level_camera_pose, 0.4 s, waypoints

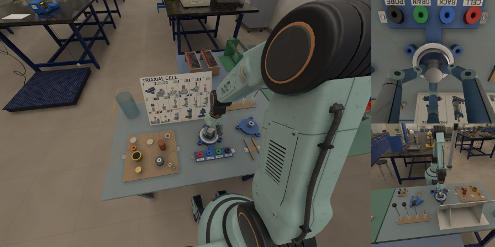R 142 611 375, -1 100 0, -94 -1 35, 32, tips 0 -23 146, 21 13 146, -20 12 146. Base. Camera 683, 0 82 57, 100 0 0
R536653344499600500406499535032t500500500i500500500m500500500 B500500500

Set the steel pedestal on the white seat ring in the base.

R535654343499600500406499535017t500515494i481489491m520490490
